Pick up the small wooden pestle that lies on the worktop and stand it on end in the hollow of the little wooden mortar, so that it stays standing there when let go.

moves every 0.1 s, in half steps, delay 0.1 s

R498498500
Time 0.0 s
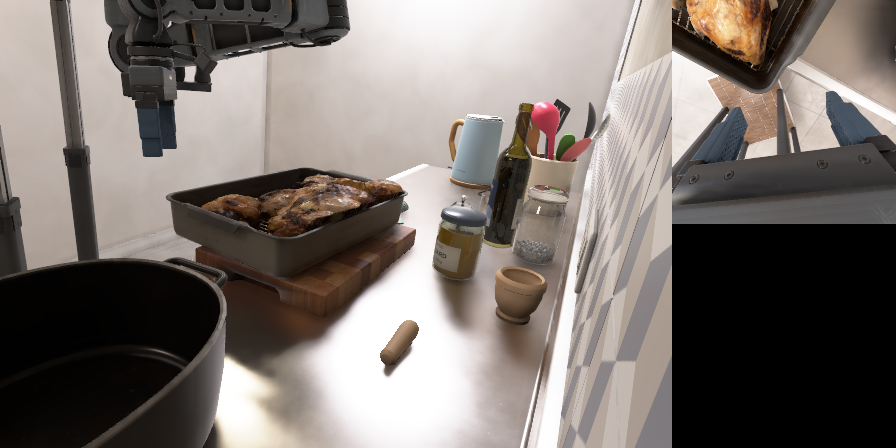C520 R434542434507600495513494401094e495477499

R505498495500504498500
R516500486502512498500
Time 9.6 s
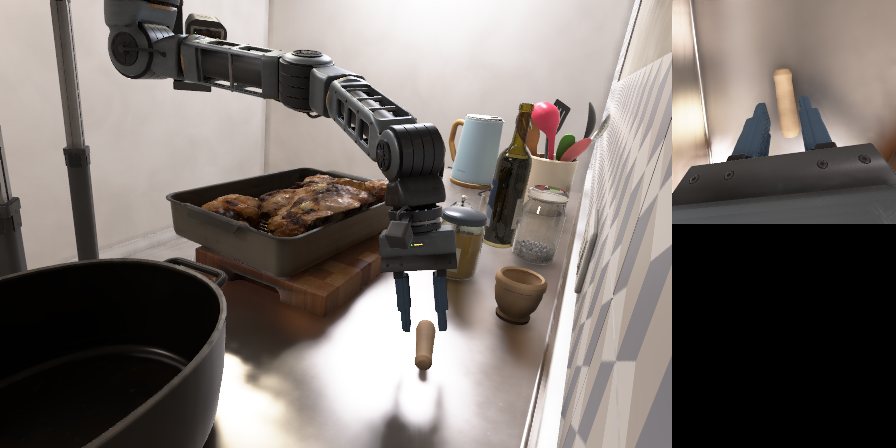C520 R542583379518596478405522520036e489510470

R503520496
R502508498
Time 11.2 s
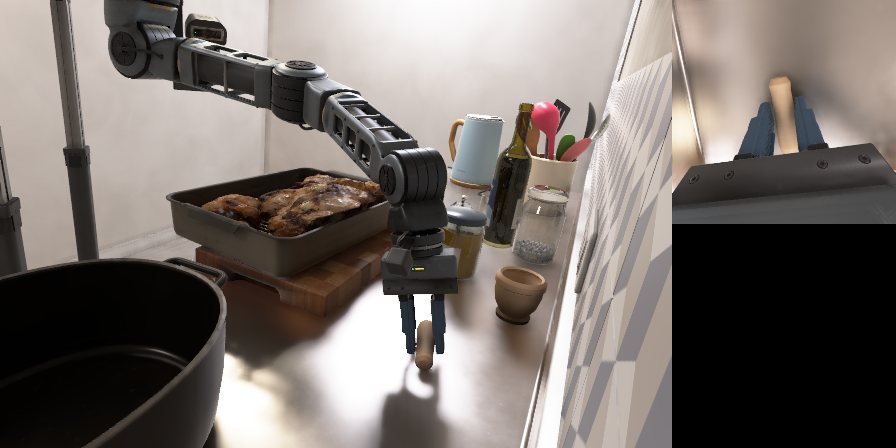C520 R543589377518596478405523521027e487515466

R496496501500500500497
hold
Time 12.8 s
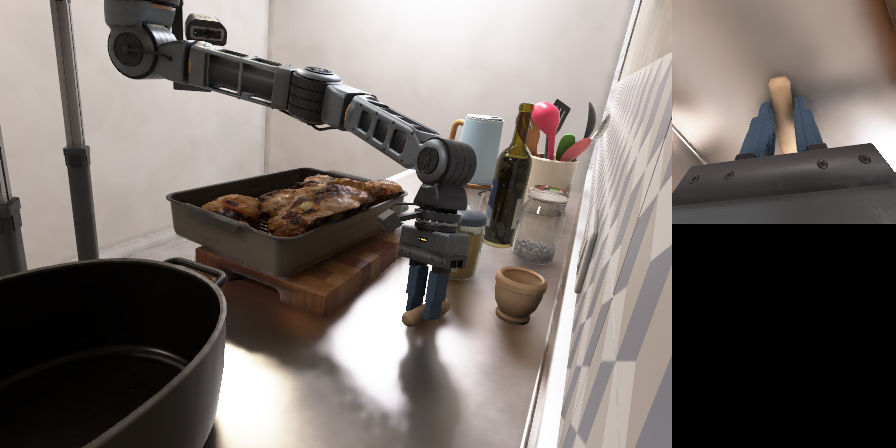C520 R545589400496597477439516578025e494517484

hold
R498500502500500500511
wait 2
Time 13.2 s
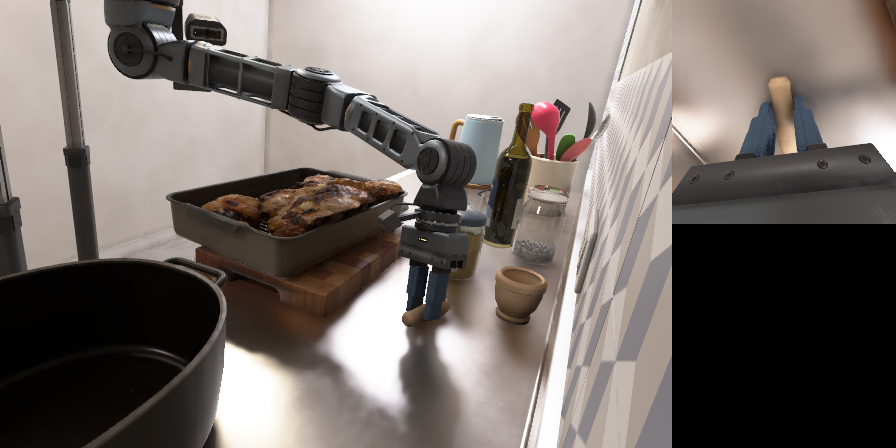C520 R545589400496597477440516578025e494517484

hold
hold
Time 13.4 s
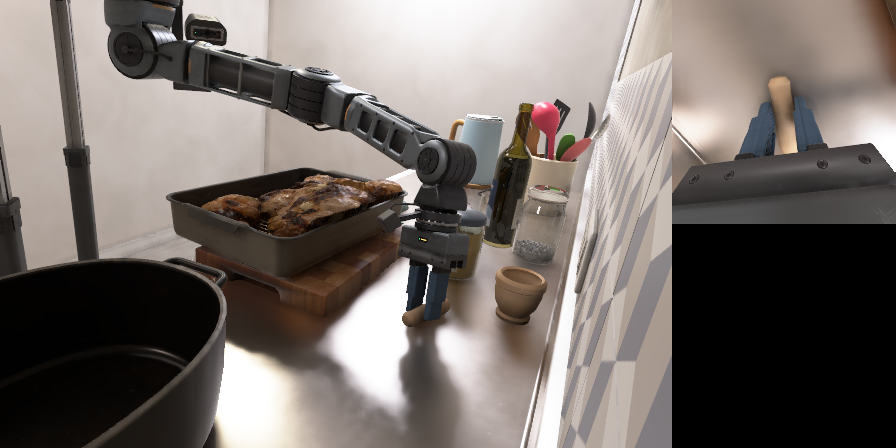C520 R545590400496597477440516578031e494517484

hold
hold
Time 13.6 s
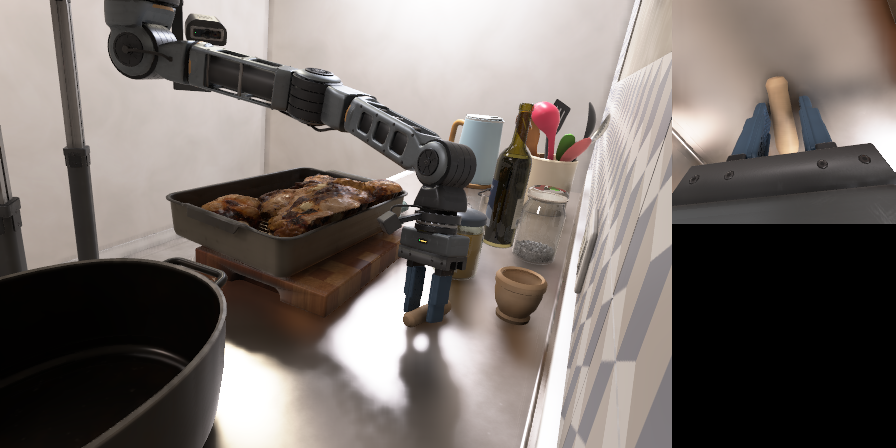C520 R545590400496597477440516578036e494517484

R496494499505498493500
R494496499512498484500
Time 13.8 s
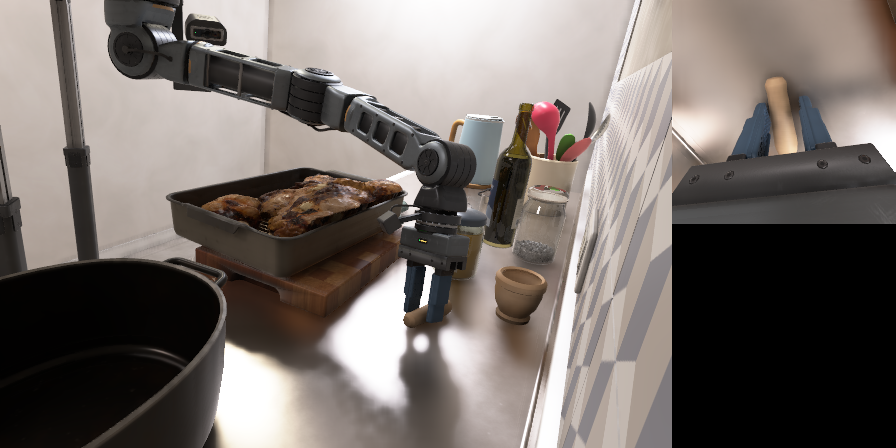C520 R546590400496597477439516578036e494517484

R491496495522496471500
R489494495533492459500
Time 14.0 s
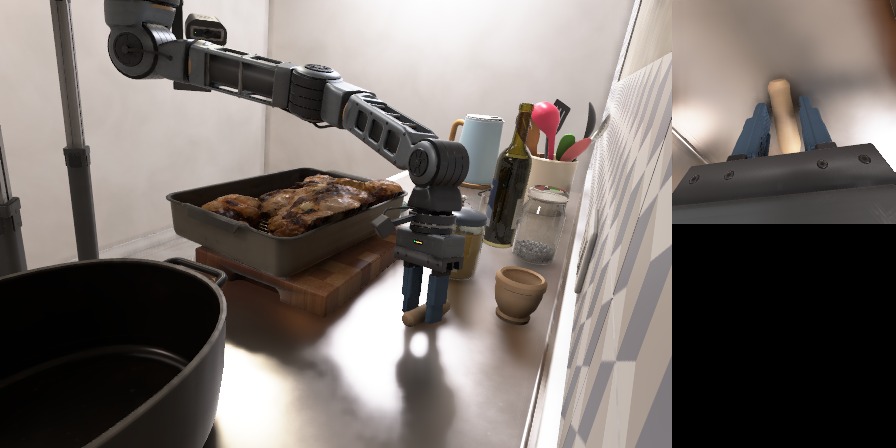C520 R545590400503598483440516578036e494515484

R485492494538490453500
R487492496540490448500
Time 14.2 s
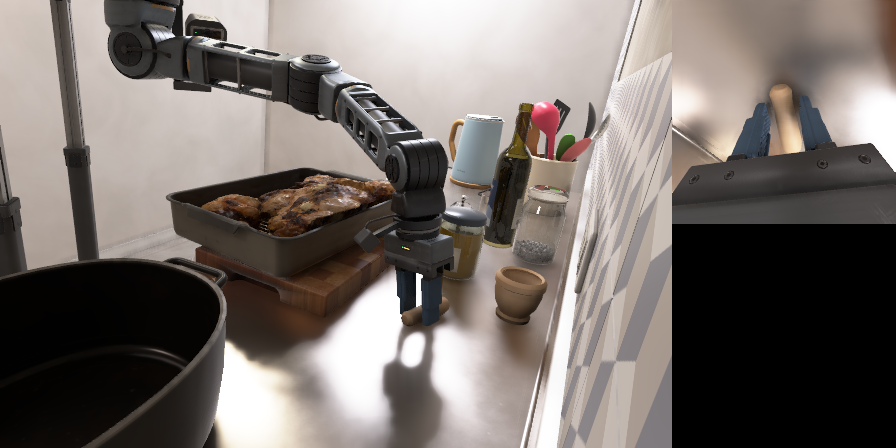C520 R544590399520598496440515578036e493511481

R489492495540490448500
R491492495536490451500
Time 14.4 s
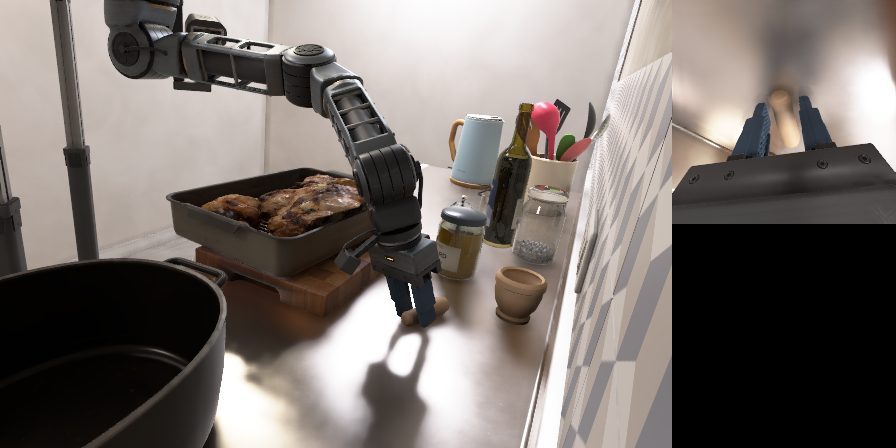C520 R543589399538592511440515578036e491507474

R493494495529492462500
R494496497519496475500
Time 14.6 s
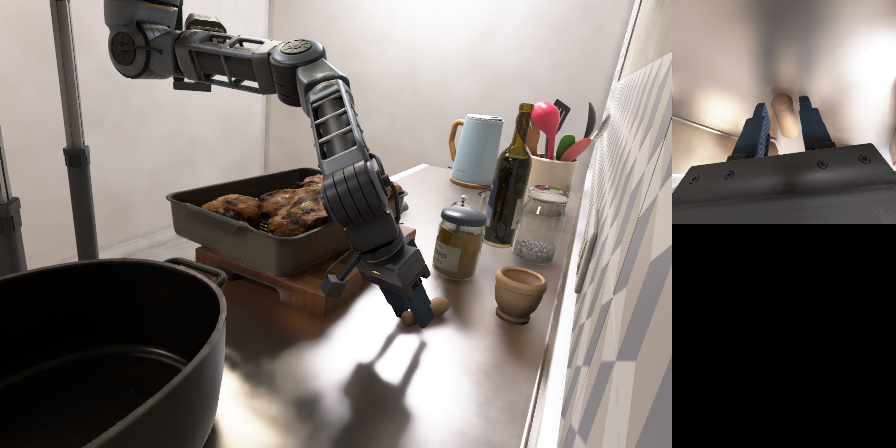C520 R542589398552582524440516578036e487506465

R494498499508498487500
hold
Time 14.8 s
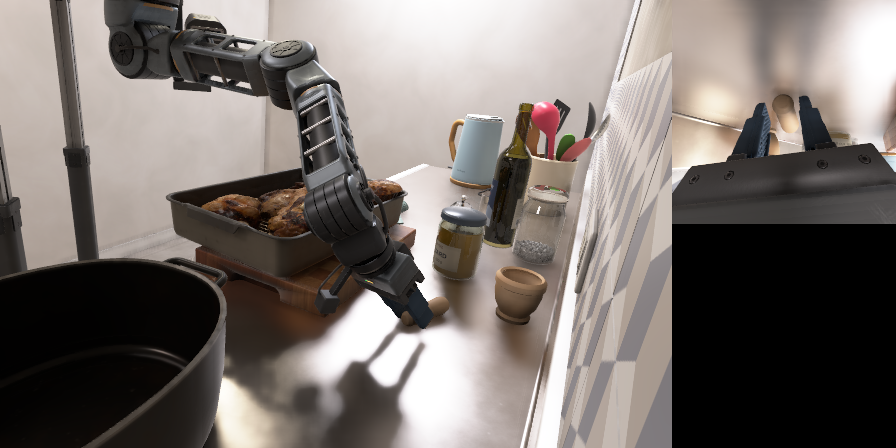C520 R542588398558576529440516578036e484507460

R496500501
R496500501500500502500
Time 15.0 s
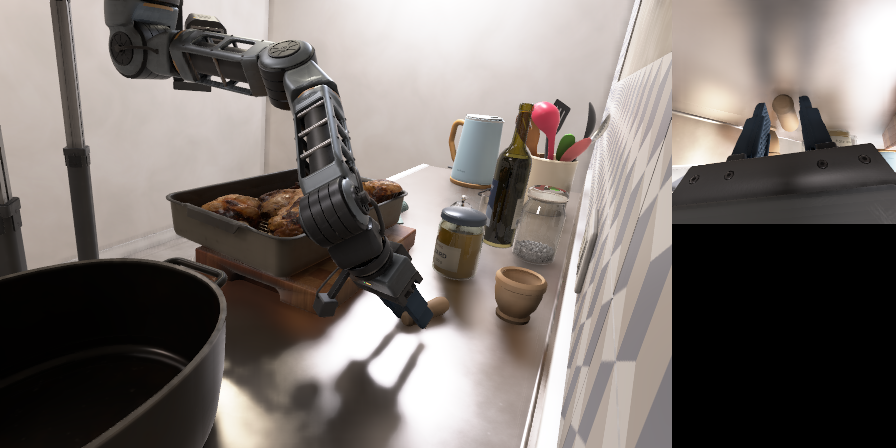C520 R542588398559575530440516578036e484507459

hold
hold
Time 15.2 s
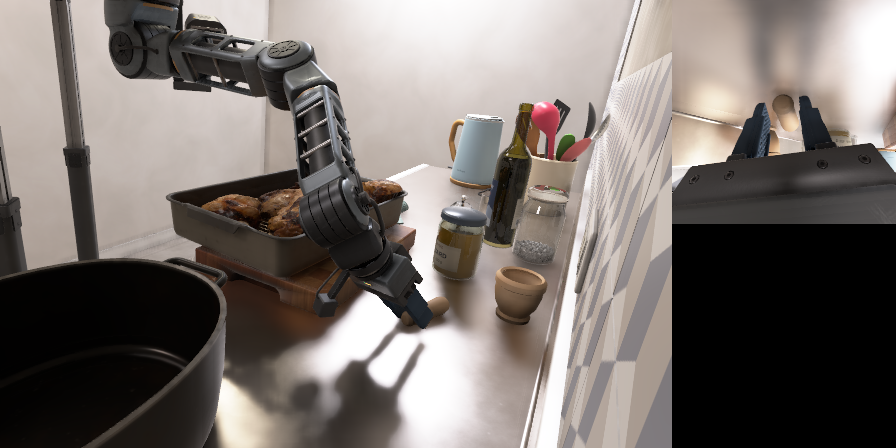C520 R542588398559575530440515579036e484507459

R496500499498500502497
hold
hold
